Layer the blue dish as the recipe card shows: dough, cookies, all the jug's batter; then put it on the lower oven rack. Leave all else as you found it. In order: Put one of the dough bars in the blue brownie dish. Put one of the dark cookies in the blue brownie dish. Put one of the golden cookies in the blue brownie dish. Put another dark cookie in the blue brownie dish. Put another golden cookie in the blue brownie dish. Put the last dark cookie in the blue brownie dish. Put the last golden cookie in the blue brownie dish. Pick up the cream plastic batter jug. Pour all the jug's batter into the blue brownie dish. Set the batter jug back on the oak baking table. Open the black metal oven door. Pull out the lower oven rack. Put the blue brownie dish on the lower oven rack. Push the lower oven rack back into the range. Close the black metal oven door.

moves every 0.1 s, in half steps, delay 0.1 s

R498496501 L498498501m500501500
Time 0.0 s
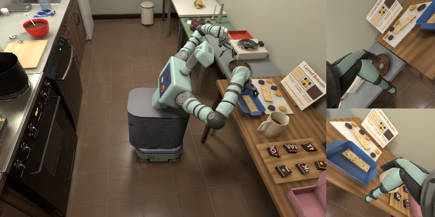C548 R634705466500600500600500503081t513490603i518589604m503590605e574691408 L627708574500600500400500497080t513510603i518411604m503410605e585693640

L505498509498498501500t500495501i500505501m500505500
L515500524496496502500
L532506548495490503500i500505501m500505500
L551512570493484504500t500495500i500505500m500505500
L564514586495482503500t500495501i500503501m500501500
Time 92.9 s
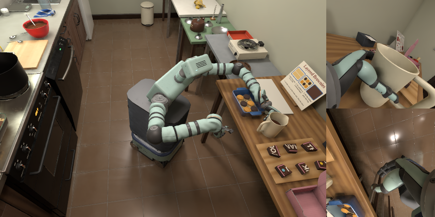C548 R598727418576535556472594480032t513517604i518561605m503562606e499702391 L678729435473529408404500528080t513519599i518411604m503413605e646719554

Lt501475506i499523504m500511501
Lt502472506
Lt502470506i499521503m500507500
Lt502469506i499522503m500507500
hold
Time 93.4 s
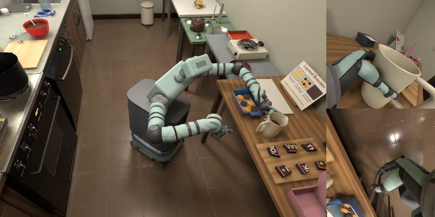C548 R598727418576535556472594480032t513517604i518561605m503562606e499702391 L678729435473529408404501528080t512519600i518414605m503417606e646720553

Lt502467506i499524503m500508500
hold
hold
hold
L496494502
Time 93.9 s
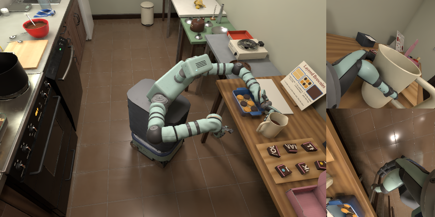C548 R598727418576535556472594480032t513517604i518561605m503562606e499702391 L678729435473529408404501528080t513519600i518414605m503417606e646719553

L496492502
L496482502
L496472502
L495454503
L496436505t505468505m501511500e491452491
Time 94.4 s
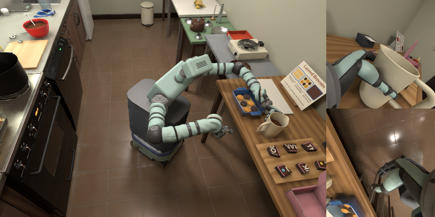C548 R599728418575535556472594480032t513517604i518561605m503562606e499702391 L678726435473529408404500528080t511517601i518415605m502416606e645715553

L496426505t503468503i500524499m501515498e489448488
L496428502t501476501i500514495m500511498e490458485
L497444499500500500500t498496499i501498497m500510500e490470490
L499464498t499507498i501487499m500500501
Lt499519498i501481501m500492501
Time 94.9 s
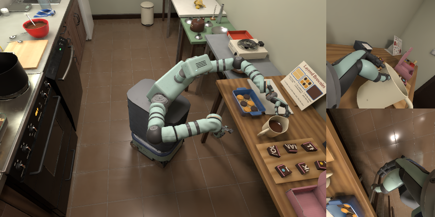C548 R598727418576534556472594480032t513517604i518561605m503562606e499702391 L677709435473529408404500528029t513480606i517443605m503435605e643704552

Lt500517498i500485500m500489500
Lt500510500
Lt500503500
hold
hold
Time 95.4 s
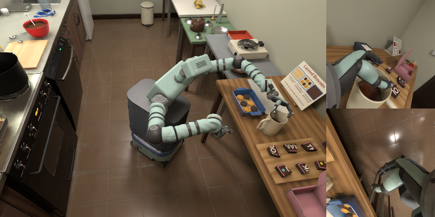C548 R598728418576535556472594480032t513517604i518561605m503562606e499702391 L678708435473529408404501528060t513498604i518425605m503425605e642704552

hold
hold
hold
hold
L497496506t500505500i500495500m500495500
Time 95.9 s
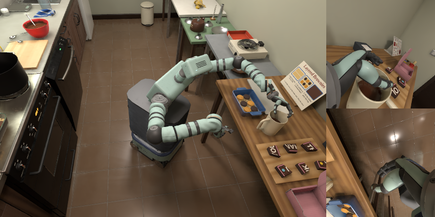C548 R598728418576535556472594480032t513517604i518561605m503562606e499702391 L678708435473529408404500528060t513497604i518425605m503424605e642704552

L498496510t500510500i500489500m500489500
L500498518t500511499i500490499m500488500
L503498523t500501500i500499500m500498500
L503498528t500503500i500499500m500497500
L503502530t500507497i500491496m500493498
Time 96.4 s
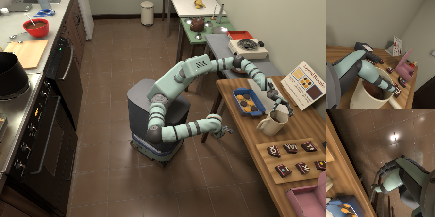C548 R598728418576534556472594480032t513517604i518561605m503562606e499702391 L679708439473529408404501528076t513506604i518418606m503415605e643705556

L502504533500498500500t500514494i500486494m500486495
L499506537t501516492i500479489m500487493
L500508538t498517490i500479487m500484489
L500510538t500512490i500484488
L500510538t500507493i500493493m500491493
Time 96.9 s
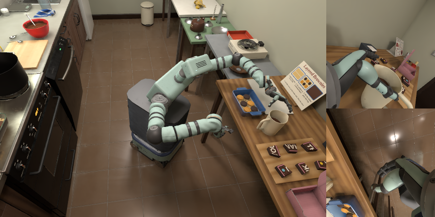C548 R598727418576534556472594480032t513517604i518561605m503562606e499702391 L680710448474528408404501527080t512526595i517397597m503396596e642706566

L499510537i500496495
L498516530i500498497
L498522522
L497528511
L496532500
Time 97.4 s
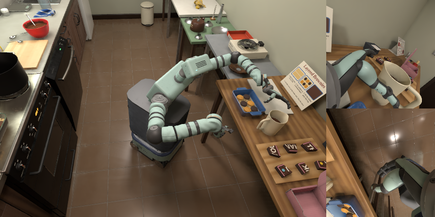C548 R598727418576535556472594480032t513517604i518561605m503562606e499702391 L681715456474528408404501527080t513530590i517391590m503390591e642708572

L494532494
L494530492
L494522492
L495512496
L495502498
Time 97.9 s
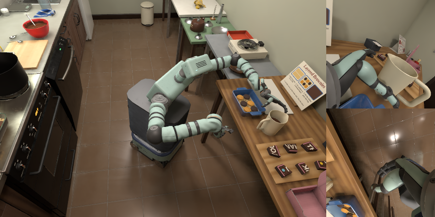C548 R598728418575535556472594480032t513517604i518561605m503562606e499702391 L680724455474529408404500527080t513530590i517391590m503390591e643713571

L496498500
hold
hold
hold
hold
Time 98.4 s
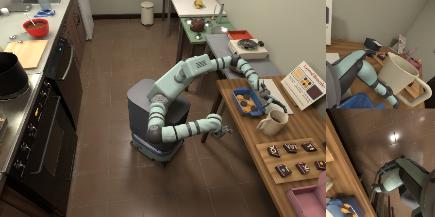C548 R598727418576535556472594480032t513517604i518561605m503562606e499702391 L680724454474528408404500527080t513530590i517391590m503390591e644713571

L497498499
hold
hold
hold
L494500494
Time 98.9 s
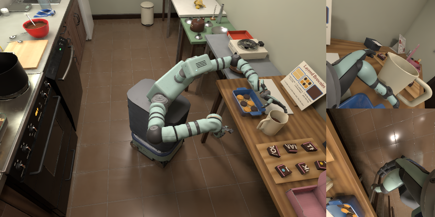C548 R598728418576535556472594480032t513517604i518561605m503562606e499702391 L680724454474529408404500527080t513530590i517391590m503390591e644713571

L492504484
L489510472
L487512462e508516460
L487514459
L487512462
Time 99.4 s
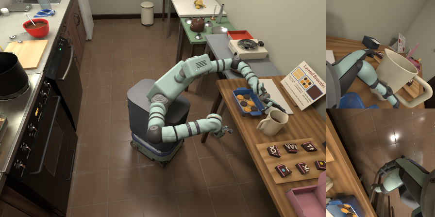C548 R598727418576535556472594480032t513517604i518561605m503562606e499702391 L678727447474529408404500528080t513530590i517391590m503390591e645717563

L489508470
L491504478
L493500486
L494498494
hold
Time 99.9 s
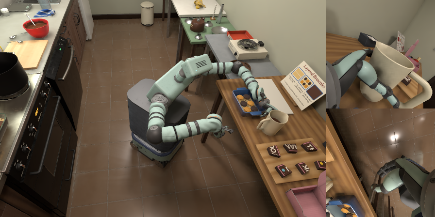C548 R598728418576535556472594480032t513517604i518561605m503562606e499702391 L676730439474529408404500527080t513530590i517391590m503390591e646720558

hold
hold
L498498501t500495505i500505504m500505505
Lt500490508i500510508m500511508
Lt500489508i500511508m500512509
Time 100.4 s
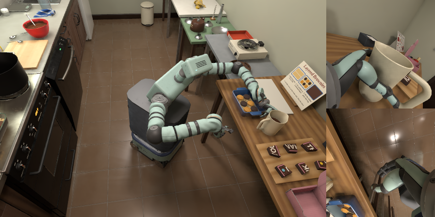C548 R598728418576535556472594480032t513517604i518561605m503562606e499702391 L676730439474529408404500527080t513528592i517393592m503392594e646721558

Li500512508m500513508
Lt500495503i500507505m500512507
L496496502t500496502i500498498m500512504
Lt500496503m500508502
Lt500494503m500498499
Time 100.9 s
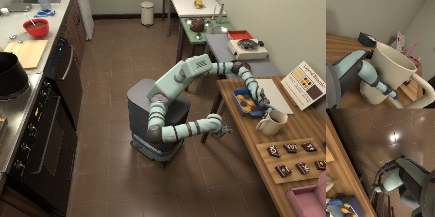C548 R598728418575535556472594480032t513517604i518561605m503562606e499702391 L676730439474529408404500527080t513517600i517402599m503409604e646721558

Lt500499501i500502502m500499500
Lt501500499i500506504m500501501
hold
Lt501497500i500508504m500507501
Lt500496501
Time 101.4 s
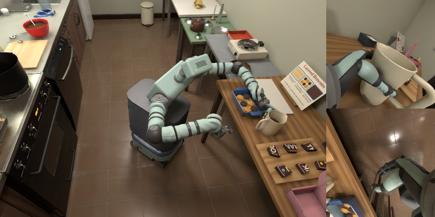C548 R598728418576535556472594480032t513517604i518561605m503562606e499702391 L676730439474529408404500527080t513516600i517405601m503409605e646721558

hold
hold
hold
Lt500494502i500504501m500506501
Lt500483504i500511503m500510501
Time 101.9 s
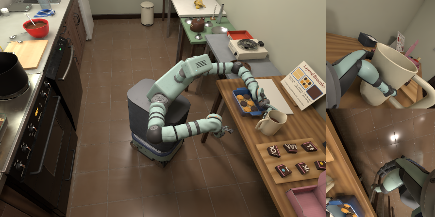C548 R598727418576535556472594480032t513517604i518561605m503562606e499702391 L676730439474528408404500527080t513514601i517408602m503411605e646721558

Lt501469504i500520504m500515501
Lt501464503i500522504m501517501
Lt501464502i500524504m501518500
hold
hold
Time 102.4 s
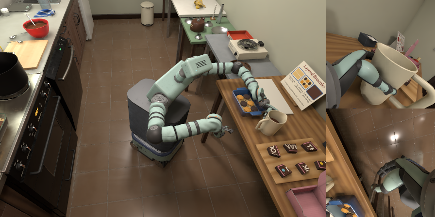C548 R598728418576535556472594480032t513517604i518561605m503562606e499702391 L676730439474529408404500527080t513512602i518410603m503411605e646721558

Lm500519501
hold
hold
hold
L498494501t500467501i499526504m500521500
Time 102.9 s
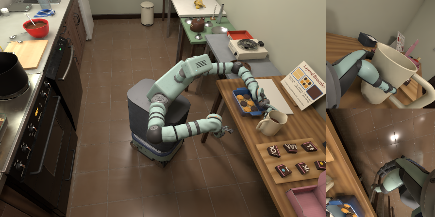C548 R598727418576535556472594480032t513517604i518561605m503562606e499702391 L676730439474528408404500527080t513510603i518408602m503410605e646721558

L498492501
L496484502
L496476502
L496464502t501469502m501523501
L496456505
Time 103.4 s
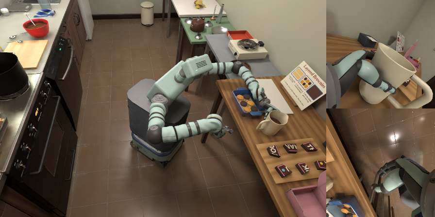C548 R598728418575535556472594480032t513517604i518561605m503562606e499702391 L676727439474529408404500527080t511509603i517408602m502408604e646718558

L496444505
L495436503
L495436503e492460489
L497440504498500501500e492464489
L497452504e494478489
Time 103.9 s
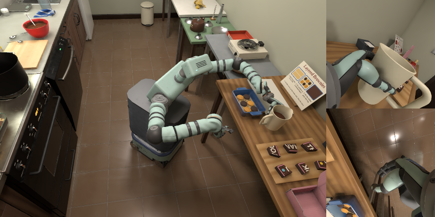C548 R598728418575535556472594480032t513517604i518561605m503562606e499702391 L676712439474529408404500527080t511510603i517408602m502409604e644707557

L496466502t504470502i500527505e496486488
L496482502
hold
L496494505
hold
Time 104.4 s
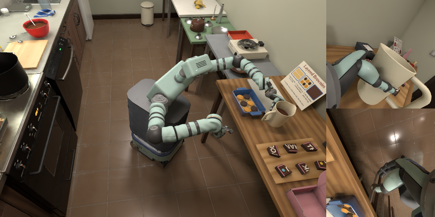C548 R598728418575535556472594480032t513517604i518561605m503562606e499702391 L676707439474528408404500528080t512510603i517408603m502409605e643705557

hold
hold
hold
hold
hold
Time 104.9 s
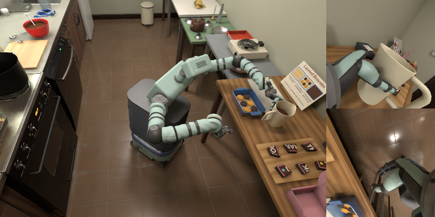C548 R598728418575535556472594480032t513517604i518561605m503562606e499702391 L676707439474528408404500527080t512510603i517408603m502409605e643705557

hold
hold
hold
B498498503
Lt503471502i500528504m502524501 B491492510
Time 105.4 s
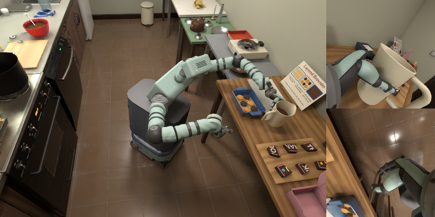C548 R598728418575535556472594480032t513517604i518561605m503562606e499702391 L676707439474528408404500527080t512510603i517408603m502409605e642705557

B482484521
B474475531
B467468540
B461463546
B458459551
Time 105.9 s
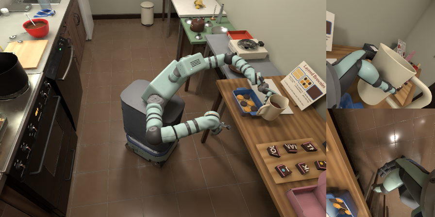C548 R592727427569535564474594477032t513517604i518561605m503562606e496702388 L667707457484528405401500517080t512510603i517409603m502409605e617705571

B456457554
B457458553
B459460550
L497496499t502472502 B463464545
B468470538
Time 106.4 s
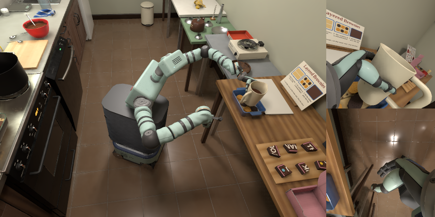C548 R579727440555534576480594472032t513517604i518561605m503562606e493702383 L647707484504528404400500496080t512510603i517409603m502409605e576705586

B476477529
B485485519
B493494508
hold
hold
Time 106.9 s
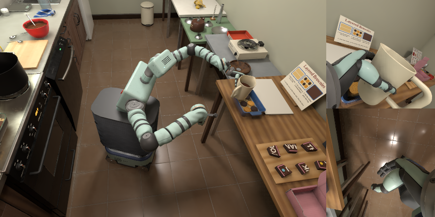C548 R574728443548534580482594471032t513517604i518561605m503562606e493702381 L637707492511528405401500489080t512510603i517409603m502409605e562705588

hold
Lt501473502i499528504m502524501
hold
hold
hold
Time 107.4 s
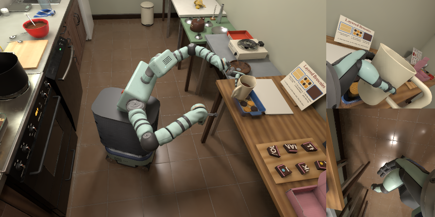C548 R574727444549534580482594471032t513517604i518561605m503562606e492702381 L637707493511528405401500489080t512510603i516409603m502409605e562705589

L492494489
L485490472503502501500
L479490457502504504500
L476492451497502506500
L480496463491502514500
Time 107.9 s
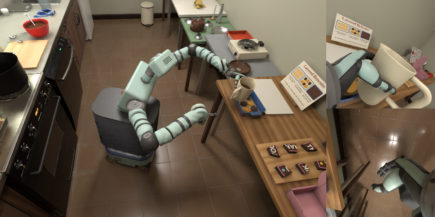C548 R574728444548535580482594471032t513517604i518561605m503562606e492702381 L635707486509529405400498490080t512510603i516409603m502409605e564704583

L485500481485502519500
L490504494479500525500
L495504503476498527500
L496502505476498527500
L496502505476500527500t502474502m503525500
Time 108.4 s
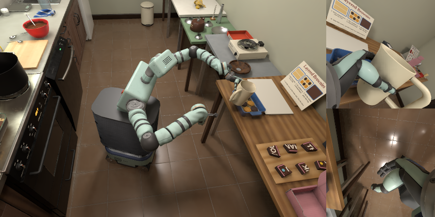C548 R574728444548535580482594471032t513517604i518561605m503562606e492702381 L633708481504514401403476493080t511510603i516409603m502409605e565707583

L496502505478500527500t502460502i500530505m501524499
L496502505477498528500
L498504505476496527500
L498506505477498528500e504512498
L498508505477498528500
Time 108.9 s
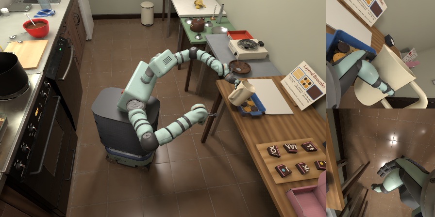C548 R574728444548535580482594471032t513517604i518561605m503562606e492702381 L634710482505492400413450500080t507512602i517410604m502410605e565710584

L501506506478496527500
L502506508478496527500
L502506508477498528500
L502502508477498528500
L502498508478496527500
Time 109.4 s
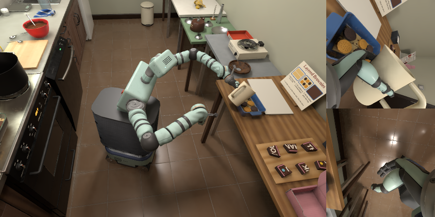C548 R574728444548535580482594471032t513517604i518561605m503562606e492702381 L636713484512473404430429511080t506512602i518410604m502410605e566714585

L502494508480498526500
L502492508484498525500
L502490508485498519500
L502488508488500515500
L502490508490500515500
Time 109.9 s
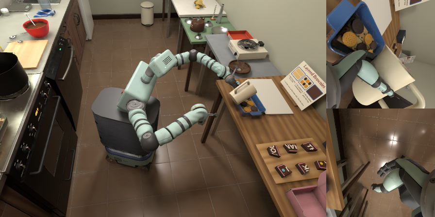C548 R574728444548535580482594471032t513517604i518561605m503562606e492702381 L638712487521462410446418522080t506512602i518411604m502410604e566717586

L503490510490500512500
L503492510492500511500
L505492509491500514500
L505490509491500514500
L502492508490500512500
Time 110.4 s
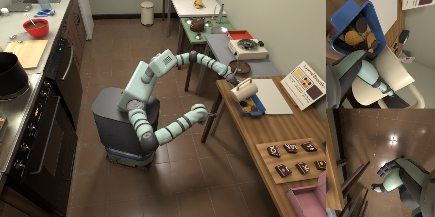C548 R574728444548535580482594471032t513517604i518561605m503562606e492702381 L641711489526458413457414528080t506512602i518411604m502410604e566720586

L503492505490500512500
L504492498494500510500
L502492490495500507500
L502492483494498506500
L501492481496498505500
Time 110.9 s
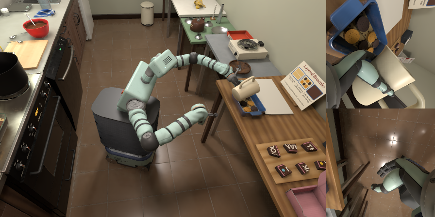C548 R574728444548535580482594471032t513517604i518561605m503562606e492702381 L643711489530455416464413534080t507512602i518411604m502410604e567721583

L500492479496500505500
L502492478497500506500
L502494478497500506500
L500494479496500505500
L500492479496500505500
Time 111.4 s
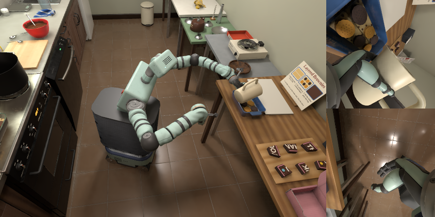C548 R574728444548535580482594471032t513517604i518561605m503562606e492702381 L644711483532454417468412536080t507512602i518411604m502410604e569722577

L500492479496500505500
L500492479497498504500
L500492479497498504500
L502492478496500505500
R496496502 L503494480496500505500
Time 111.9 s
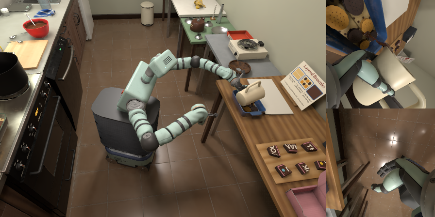C548 R574728444548535580482594471032t513517604i518561605m503562606e492702381 L646711476534453418471412538080t508512602i518411604m502410604e570722570

L501494481497500506500
L496492484497500506500
L491490487496498505500
L484490491496498505500
L477492494496498505500
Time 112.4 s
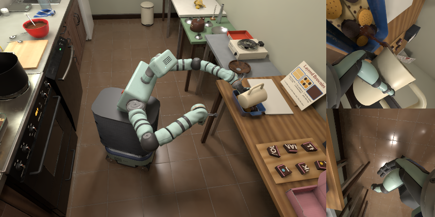C548 R574728444548535580482594471032t513517604i518561605m503562606e492702381 L646711471536453420475412541080t508512602i518411604m502410605e571721567

L474492498496498505500
L475490500496500505500
L477490503496500505500
L480492509497500506500
L485492515497498506500
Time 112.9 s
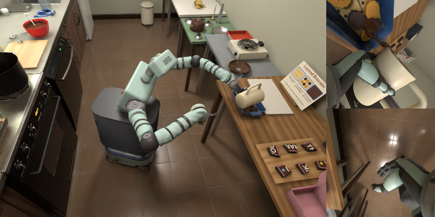C548 R574728444548534580482594471032t513517604i518561605m503562606e492702381 L641710471539452422479413543080t508512602i518411604m502410604e570717572

L491490521496498505500
L493490526496500505500
L493492526496500505500
L494492528496498505500
L493490526496498505500
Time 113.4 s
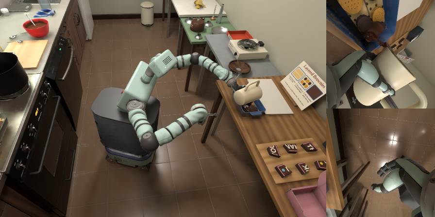C548 R574728444548535580482594471032t513517604i518561605m503562606e492702381 L640710477543451424482413546080t509512602i518411604m502410605e568716578

L493490526497500504500
L494492523497500504500
L496492527496498505500
L495490525496498505500
L493490526496500505500
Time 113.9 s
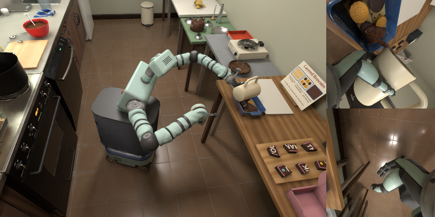C548 R574728444548535580482594471032t513517604i518561605m503562606e492702381 L640709485546451426485414548080t509512602i518411604m502410604e567716584

L494492523496500505500
L497494515
hold
hold
hold
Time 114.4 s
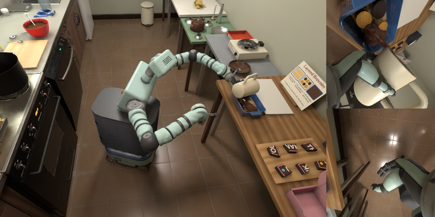C548 R574728444548535580482594471032t513517604i518561605m503562606e492702381 L640709489547450427487414550080t509512602i518411604m502410604e566717586

hold
hold
L494492501
hold
hold
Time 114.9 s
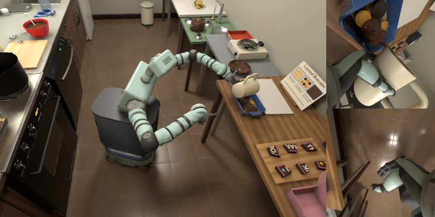C548 R574728444548535580482594471032t513517604i518561605m503562606e492702381 L640709489547450427487414550080t509512602i518411604m502410604e566717587

hold
hold
hold
hold
hold
